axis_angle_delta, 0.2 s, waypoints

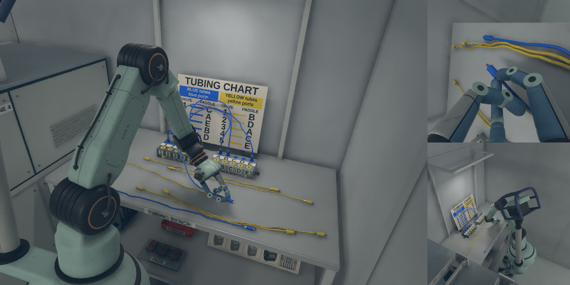R 310 -274 55, -29 -70 -65, 31 58 -76, 15, tips 0 28 101, 8 0 144, -10 1 143. Base. Camera -447 -423 712, 84 22 -49, 28 -96 4

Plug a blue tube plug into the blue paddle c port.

position: 1.8 0.5 5.6; rotation: -0.08 -0.80 -0.59 11.9; gripper: 0.0; thumb: 0.0 0.0 0.0; index: -1.3 -0.1 -0.7; middle: 1.4 -0.2 -0.7
base: 0.0 0.0 0.0
